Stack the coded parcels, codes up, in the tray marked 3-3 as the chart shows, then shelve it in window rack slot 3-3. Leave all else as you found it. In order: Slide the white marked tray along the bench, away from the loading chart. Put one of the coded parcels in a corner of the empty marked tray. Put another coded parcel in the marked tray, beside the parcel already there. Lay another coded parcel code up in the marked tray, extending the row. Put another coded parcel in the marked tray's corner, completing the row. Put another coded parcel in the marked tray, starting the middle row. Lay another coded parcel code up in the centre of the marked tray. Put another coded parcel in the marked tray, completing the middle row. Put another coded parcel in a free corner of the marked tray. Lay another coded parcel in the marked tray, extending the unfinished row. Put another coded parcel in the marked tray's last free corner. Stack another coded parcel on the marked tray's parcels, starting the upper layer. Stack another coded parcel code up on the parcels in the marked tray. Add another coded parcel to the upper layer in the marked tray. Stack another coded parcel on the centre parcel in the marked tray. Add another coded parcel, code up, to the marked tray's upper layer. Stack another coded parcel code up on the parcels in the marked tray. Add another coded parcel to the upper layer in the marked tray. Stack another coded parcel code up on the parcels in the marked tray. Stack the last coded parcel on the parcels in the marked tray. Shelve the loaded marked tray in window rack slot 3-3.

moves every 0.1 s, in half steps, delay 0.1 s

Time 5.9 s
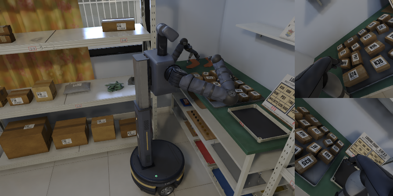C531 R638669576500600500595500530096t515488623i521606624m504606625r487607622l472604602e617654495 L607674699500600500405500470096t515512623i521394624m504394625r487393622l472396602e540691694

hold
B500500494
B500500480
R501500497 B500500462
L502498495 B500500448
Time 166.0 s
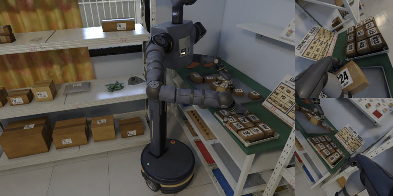C531 R605659451511599508583486554096t515488623i521606624m504606625r487607622l472604602e506613453 L653695602501600500434500575069t514497624i521414625m504413625r487413622l473414609e570644664

L479502399498524501500t500484500i499508500
L480502396498526501500
L480506396500526500500
L479508399500524500500
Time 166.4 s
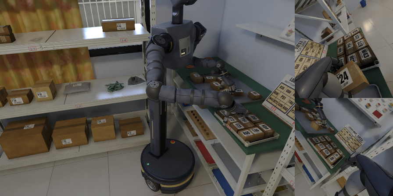C531 R605659451511599508583486554096t515488623i521606624m504606625r487607622l472604602e506613453 L648696579500600501450500587069t514497624i521414625m504413625r487413622l473414609e580651657

L479508399498524501500e536534438
L480508403498524501500
L483510413500520500500t501484500r501502500l499502500
L488508433500516500500
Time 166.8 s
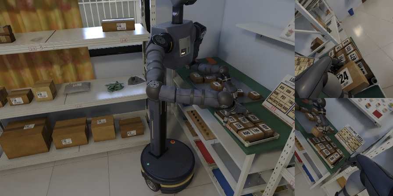C531 R605659451511599508583486554096t515488623i521606624m504606625r487607622l472604602e505613453 L643699555500600501468499595069t515497624i521414625m504413625r487413622l473414609e591660641

L490506455498512501500
L494502478
Lt499484500l500503501
hold
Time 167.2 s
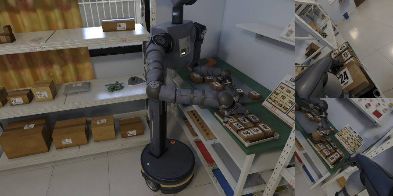C531 R605659451511599508583486554096t515488623i521606624m504606625r487607622l472604602e506613453 L642700548500600500473500596069t516497625i521414625m504413625r488414622l472415609e593661637

hold
L500514500499504498500l501501500
L497528499499506498500
L498530501
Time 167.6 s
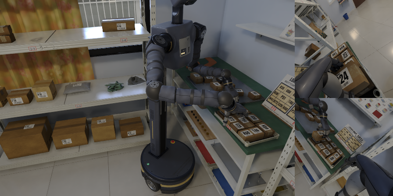C531 R605659451511599508583486554096t515488623i521606624m504606625r487607622l472604602e506613453 L642702548501600500475500597069t515497625i521414625m504413625r488414622l472415609e593661637

L498526501
L498520501
L498514501t499488500i500506500m500503500r500501500
L500506500t499496500i500502500m500501500l500501500
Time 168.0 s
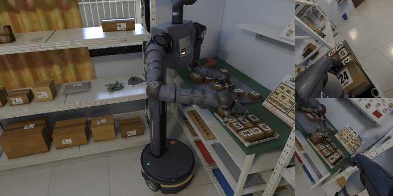C531 R605659451511599508583486554096t515488623i521606624m504606625r487607622l472604602e506613453 L642708549501600500476500597069t515497624i521414625m503413625r488414622l472415609e593661638

Lt500501500i500499500m500499500r500499500l500499500
Lt500502500i500498500m500498500r500498500l501500500
L500500500t500503500i500496500m500496500r500496500l500495500
Lt500503500i500496500m500496500r500496500l500496500
hold
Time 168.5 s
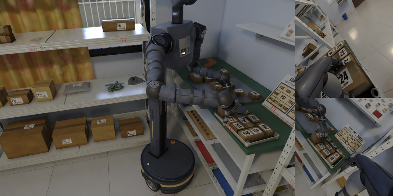C531 R605659451511599508583486554096t515488623i521606624m504606625r487607622l472604602e506613453 L642708548501600500476500597075t515501624i521410625m503410625r488411622l472411609e593661637

Lt500499500i500497500m500496500r500496500l500494498
L500496500
L501476502
L502456508500498500500l500498499
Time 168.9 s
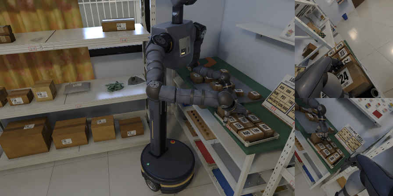C531 R605659451511599508583486554096t515488623i521606624m504606625r487607622l472604602e506613453 L642706549501600500476500597079t515500624i521407625m503406625r488406622l472405607e593661638

L506446531500488500500m501500500e487494517
L508448560500478500500t500503500i500497500m501497500r500496500l500497499e468490532
L510466579500470500500e456484544
L515484591501466502500e446478547
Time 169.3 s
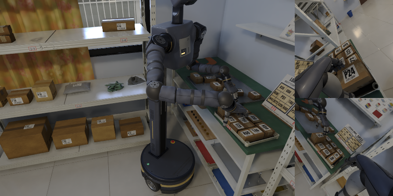C531 R605660451511599508583486554096t515488623i521606624m504606625r487607622l472604602e506613453 L644695560501600500461500592084t515503624i521404625m504404625r488403622l473404606e587659645

L517494594500464500500i500499500
L516500592500464500500
L516504592500464500500
L516504592500464500500
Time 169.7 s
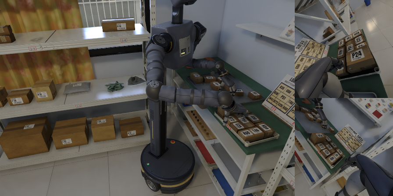C531 R605659451511599508583486554096t515488623i521606624m504606625r487607622l472604602e506613453 L647695581500600499437501578085t515503624i521403625m504403625r488402622l472403606e574652653

L517506594503464501500e460466539
L517508594503464501500e465466536
L515508595500464500500e469464534
L514510593500464500500e472464532
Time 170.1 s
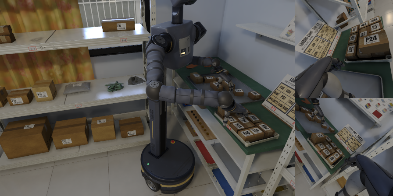C531 R605659451511599508583486554096t515488623i521606624m504606625r487607622l472604602e506613453 L650696599500600500420500560085t515503624i521403625m504403625r488402622l472403606e567647659

L516510592502464499500e472472520
L516510592502464499500e480472521
L516512592500464500500e481476515
L517514594500464500500
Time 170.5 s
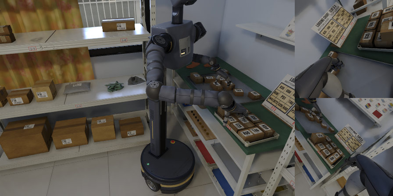C531 R605659451511599508583486554096t515488623i521606624m504606625r487607622l472604602e506613453 L654699623500600500406500533085t515503624i521403625m504403625r488402622l472403606e560638666

L517516594500464500500
L516516592503464501500
L514518593503464501500
L516522592502464499500
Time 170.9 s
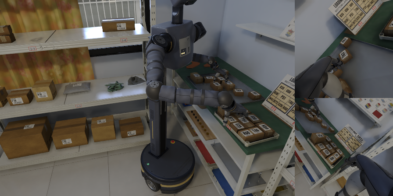C531 R605659451511599508583486554096t515488623i521606624m504606625r487607622l472604602e506613453 L657702641500600500400500509085t515503624i521403625m504403625r488402622l472403606e558638664

L515524588500466500500
L513522580500470500500
L511518560502476499500
L507514540502484499500
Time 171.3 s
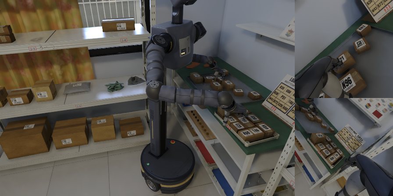C531 R605659451511599508583486554096t515488623i521606624m504606625r487607622l472604602e506613453 L661707661500600499402500482085t515503624i521403625m504403625r488402622l472403606e558642661

L503506521503492501500
L501500506
L500500500500500500500
hold
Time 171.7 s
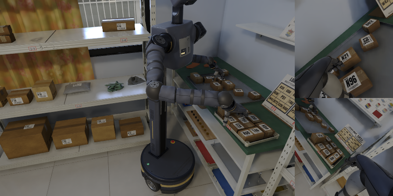C531 R605659451511599508583486554096t515488623i521606624m504606625r487607622l472604602e506613453 L661708664500600500402500479085t515503624i521403625m504403625r488402622l472403606e559642661

hold
L502518499
L503538498
L502546499
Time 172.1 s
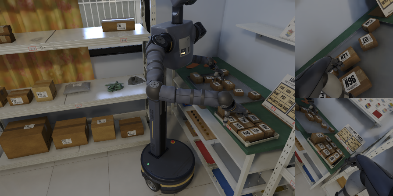C531 R605659451511599508583486554096t515488623i521606624m504606625r487607622l472604602e506613453 L661711664500600500402500479085t515503624i521403625m504403625r488402622l472403606e559643660

L502546499501500497500
L499542498
L500534500500500500500
L500522500
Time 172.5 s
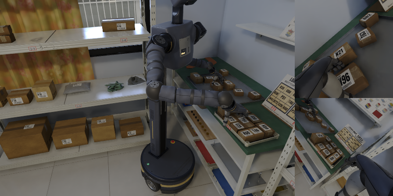C531 R605659451511599508583486554096t515488623i521606624m504606625r487607622l472604602e506613453 L661721664500600500402500479085t515503624i521403625m504403625r488402622l472403606e561646657

L500512500
hold
hold
Lt500495500i500504500m500504500r500503500l500502501
Lt500494500i500505500m500505500r500504500l500503501
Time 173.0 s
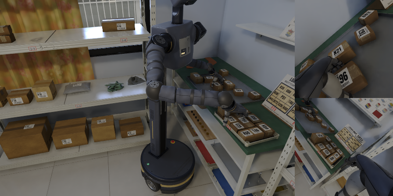C531 R605659451511599508583486554096t515488623i521606624m504606625r487607622l472604602e506613453 L661723664500600500402500479084t515502624i521404625m504404625r488403622l472403606e563647656

Li500505500m500505500
Lt499495500i500505500m500505500r499504500l500502501
Lt499494500i500505500m500505500r499504500l500507502
Li500505500m500505500r500504500l500511502
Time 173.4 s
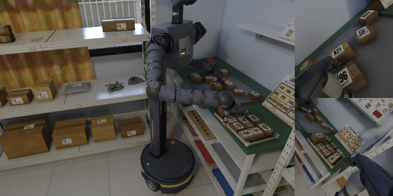C531 R605659451511599508583486554096t515488623i521606624m504606625r487607622l472604602e506613453 L661723664500600500402500479073t515497624i521410625m504409625r487408622l472406607e563647656

Lt500497500i500501500m500501500r500507500l500506501
Lt500491500i500503500m500501500
Lt500484500i500505500m500502500l500499500
Lt500483500i500507500m500503500r500501500
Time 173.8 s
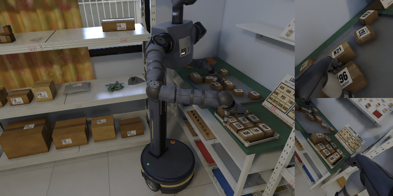C531 R605659451511599508583486554096t515488623i521606624m504606625r487607622l472604602e506613453 L661723664500600500402500479070t516496624i521411625m504411625r487412622l472412609e563647656

Lt500482500i500509501m500505500l500502501
L500496500t499484499i500509500
L500488500
L500468500l500501500
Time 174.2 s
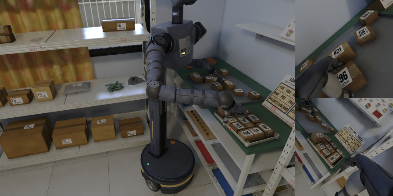C531 R605659451511599508583486554096t515488623i521606624m504606625r487607622l472604602e506613453 L662722664500600500402500479068t516495624i521412625m504412625r487412622l472413609e562647657

L499448498
L500424491500504500500
L500412479500510500500
L505426451500520500500
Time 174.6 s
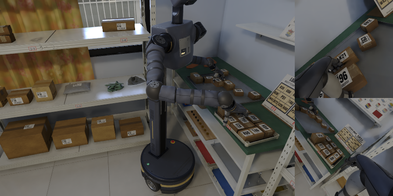C531 R605659451511599508583486554096t515488623i521606624m504606625r487607622l472604602e506613453 L661709662500600500402500481068t515495624i521412625m504412625r487412622l472413609e560644659

L508448424500530500500
L507466411500536500500
L509476407498538501500
L508480408498538501500
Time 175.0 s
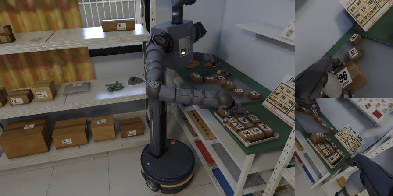C531 R605659451511599508583486554096t515488623i521606624m504606625r487607622l472604602e506613453 L663698643500600500400500508068t515495624i521412625m504412625r487412622l472413609e562639666

L508482408500538500500
L508484408500536500500
L508484408498536501500
L508484408498538501500
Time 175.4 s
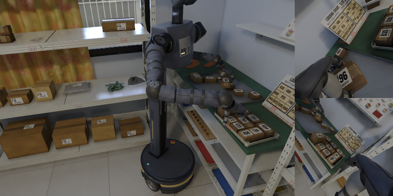C531 R605659451511599508583486554096t515488623i521606624m504606625r487607622l472604602e506613453 L665694622500600500407500536068t515495624i521412625m504412625r487412622l472413609e572639669

L508486408500538500500
L508488408500536500500
L508488408498536501500
L509490410498538501500
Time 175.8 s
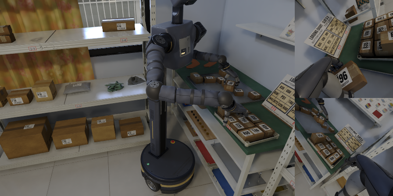C531 R605659451511599508583486554096t515488623i521606624m504606625r487607622l472604602e506613453 L667691602500600500421500561068t515495624i521412625m504412625r487412622l472413609e588641670

L507492411500538500500
L508494408499536498500
L508496408498536501500
L508498408498536501500t498484499r501502500l501501500
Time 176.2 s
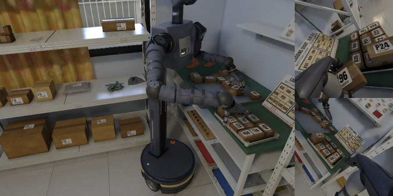C531 R605659451511599508583486554096t515488623i521606624m504606625r487607622l472604602e506613453 L668690581500600501442499581068t515495624i521412625m504412625r487412622l472413609e607643665

L509502410500536500500
L506508414500536500500
L506512421497532499500
L505510440497524499500
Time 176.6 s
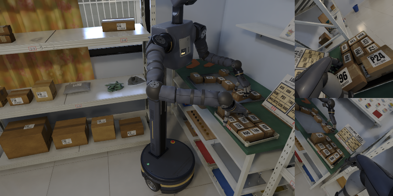C531 R605659451511599508583486554096t515488623i521606624m504606625r487607622l472604602e505613453 L670692564500600501463499593068t514495624i521412625m504412625r488412622l473412609e620645656

L501508458498516501500
L500504479500508500500
Lt500483500l500502501
hold
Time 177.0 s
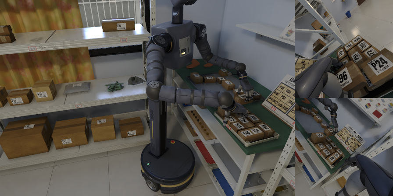C531 R605659451511599508583486554096t515488623i521606624m504606625r487607622l472604602e506613453 L670693556500600501473499596068t514495624i521412625m504412625r488412622l473412609e626646648

L500500500498500501500
Ll500501500
hold
L500500500
L498514501499502498500
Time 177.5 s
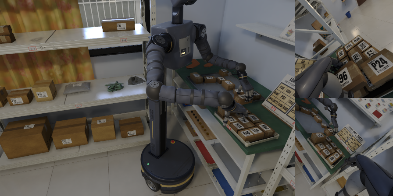C531 R605659451511599508583486554096t515488623i521606624m504606625r487607622l472604602e506613453 L670693556500600500473500596068t515495624i521412625m504412625r488412622l472412609e626646648

L497530502499504498500
L497538502e486512492
L498540501
L500542500t501483499
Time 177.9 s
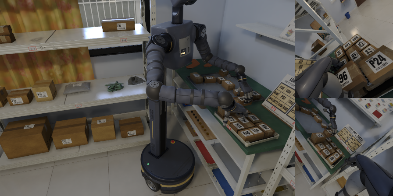C531 R605659451511599508583486554096t515488623i521606624m504606625r487607622l472604602e506613453 L670700557500600500475500597068t515495624i521412625m504412625r488412622l472412609e623648647

L500542500
L500534500
L500526500
L500520500
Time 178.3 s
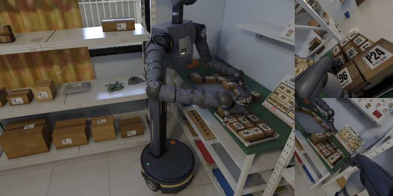C531 R605659451511599508583486554096t515488623i521606624m504606625r487607622l472604602e506613453 L670708557500600500475500597068t516495624i521412625m504412625r488412622l472413609e622650646

L500514500t500488500i500506500m500503499r500501500
Lt500496500i500502500m500501500
Lt500501500i500499500m500499500r500499500l500499500
Lt500502500i500498500m500498500r500498500l500497500
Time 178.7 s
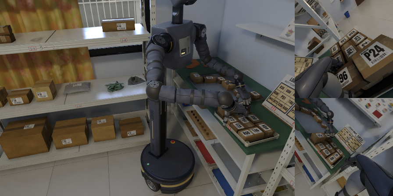C531 R605659451511599508583486554096t515488623i521606624m504606625r487607622l472604602e506613453 L670711556500600500475500597071t516496624i521411625m504411625r488411622l472412609e622650645

Lt500503500i500497500m500497500r500496500
Lt500504500i500496500m500496500r500495500
Ll500495498
hold
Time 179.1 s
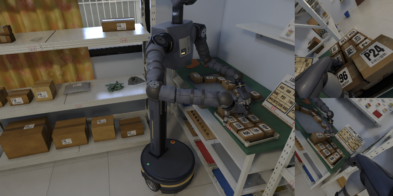C531 R605659451511599508583486554096t515488623i521606624m504606625r487607622l472604602e506613453 L670711557500600500475500597078t516500624i521407625m504407625r488407622l472409609e622650645

L500496500t499500500
L500476500
L501454502
L510436510500492500500
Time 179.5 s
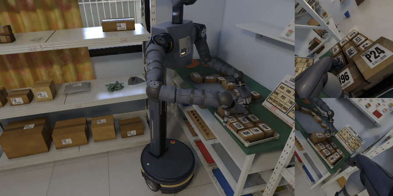C531 R605659451511599508583486554096t515488623i521606624m504606625r487607622l472604602e506613453 L670707557501600500475500597080t515501624i521406625m504406625r488406622l472406607e622650645

L522430522500482500500t500503500i500497500m500497500r500497500l500496498
L536452535500474500500
L545480546500468500500t500502500
L547494547500464500500
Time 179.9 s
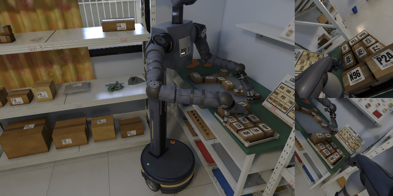C531 R605659451511599508583486554096t515488623i521606624m504606625r487607622l472604602e506613453 L677695564501600500457501590085t515503624i521404625m504404625r488403622l473405607e623646651

L549498546500464500500e481508504
L549502546500464500500
L548506549501464502500
L548506549500464500500
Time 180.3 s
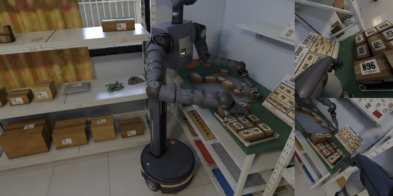C531 R605659451511599508583486554096t515488623i521606624m504606625r487607622l472604602e506613453 L688696574500600500433500575085t515503624i521403625m504404625r488403622l473405607e619648652

L548506549502464499500
L548508549502464499500
L549508546500464500500
L549508546500464500500
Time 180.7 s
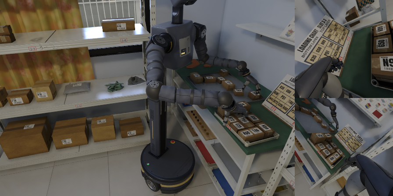C531 R605659451511599508583486554096t515488623i521606624m504606625r487607622l472604602e506613453 L699697585500600499415500553085t515503624i521403625m504404625r488403622l473405607e618650650

L548510549502464499500
L547512547502464499500
L549512546502464499500
L550514548500464500500
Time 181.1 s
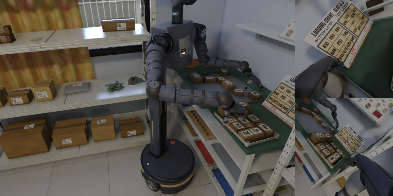C531 R605659451511599508583486554096t515488623i521606624m504606625r487607622l472604602e506613453 L710700596500600500404500527085t515503624i521403625m504404625r488403622l473405607e619652645

L547516547500464500500
L547516547502464499500
L547520547502466499500
L545522543500466500500
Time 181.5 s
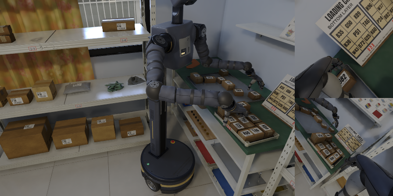C531 R605659451511599508583486554096t515488623i521606624m504606625r487607622l472604602e505613453 L721704606500600500400500500085t515503624i521403625m504404625r488403622l473405607e623653638

L541522539500470500500
L531518531502476499500
L522512522502484499500
L511506512502492499500
